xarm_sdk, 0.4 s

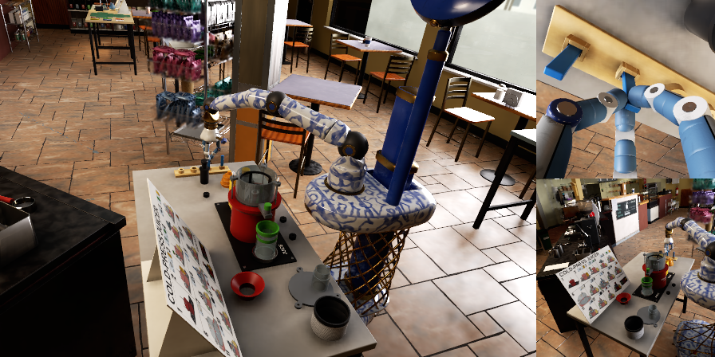R 495 -482 84, 2 -2 -100, 100 -1 2, 3, tips 0 -7 146, 11 5 146, -8 4 147. Base. Camera 834 1052 878, -34 -80 -50, -94 34 9
arm.set_servo_cartesian([494.6, -482.2, 84.4, 178.7, 1.3, 89.4])
arm.set_gripper_position(17)
arm.move_thumb(0.0, -7.2, 146.4)
arm.move_index(10.7, 5.5, 146.5)
arm.move_middle(-8.0, 4.1, 146.5)
base.move(0.0, 0.0, 0.0)

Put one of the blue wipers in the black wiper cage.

arm.set_servo_cartesian([492.4, -473.8, 119.9, 178.7, 1.3, 88.6])
arm.set_gripper_position(0)
arm.move_thumb(0.0, 2.1, 141.2)
arm.move_index(-2.3, -0.8, 138.6)
arm.move_middle(6.2, -3.0, 137.3)
base.move(0.1, -0.1, 0.0)
